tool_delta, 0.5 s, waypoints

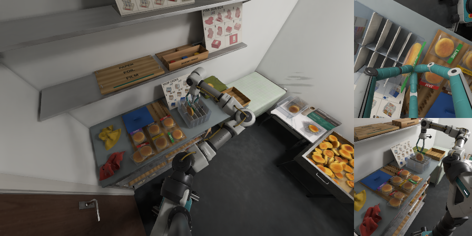R 114 764 629, -8 100 -4, -91 -9 -41, 3, tips 0 -6 199, 7 5 198, -7 5 197. Base. Head -68 56. Camera 1053, 0 84 55, 100 0 0

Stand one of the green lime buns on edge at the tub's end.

R499491595500501497497t500502498i500498500m499499500 B500500500 E501500
